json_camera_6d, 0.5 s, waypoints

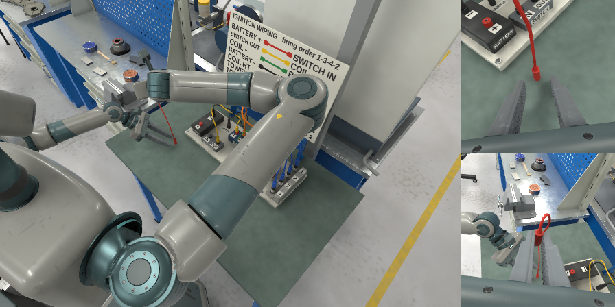R -257 -224 926, -34 -22 91, 90 -34 26, 12. L -280 -60 1260, 72 41 56, 1 80 -60, 39. Base. Camera 1005, 1 -61 -80
{"right": {"position": [-0.257, -0.224, 0.926], "rotation": [-0.252, -0.914, -0.318, 0.904, -0.340, 0.259], "gripper": 0.012}, "left": {"position": [-0.280, -0.060, 1.260], "rotation": [0.692, -0.434, -0.577, 0.006, 0.803, -0.596], "gripper": 0.039}, "base": [0.000, 0.000, 0.000]}

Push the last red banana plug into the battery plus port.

{"right": {"position": [-0.257, -0.224, 0.926], "rotation": [-0.252, -0.914, -0.319, 0.904, -0.340, 0.259], "gripper": 0.000}, "left": {"position": [-0.255, -0.059, 1.264], "rotation": [0.691, -0.435, -0.578, 0.010, 0.804, -0.594], "gripper": 0.035}, "base": [0.000, 0.000, 0.000]}
